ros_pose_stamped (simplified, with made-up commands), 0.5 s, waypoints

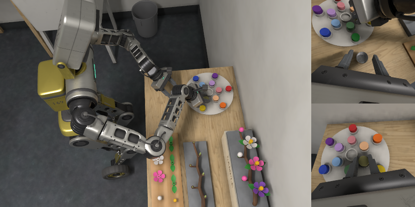R 597 -95 841, 66 9 -75, 13 -99 0, 29. L 443 -28 856, 52 -41 -75, -62 -79 0, 58. Base. Camera 327 -695 2066, 1 46 -89, 98 -18 -8
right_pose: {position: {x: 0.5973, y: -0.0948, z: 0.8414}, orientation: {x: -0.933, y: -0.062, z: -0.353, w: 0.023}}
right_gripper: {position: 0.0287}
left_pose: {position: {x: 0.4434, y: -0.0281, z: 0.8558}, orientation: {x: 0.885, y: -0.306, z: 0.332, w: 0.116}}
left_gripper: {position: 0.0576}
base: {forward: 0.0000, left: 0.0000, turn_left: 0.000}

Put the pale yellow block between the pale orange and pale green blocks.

right_pose: {position: {x: 0.5971, y: -0.0953, z: 0.8341}, orientation: {x: -0.933, y: -0.061, z: -0.354, w: 0.023}}
right_gripper: {position: 0.0237}
left_pose: {position: {x: 0.4435, y: -0.0281, z: 0.8396}, orientation: {x: 0.885, y: -0.306, z: 0.332, w: 0.116}}
base: {forward: -0.0002, left: 0.0000, turn_left: 0.000}
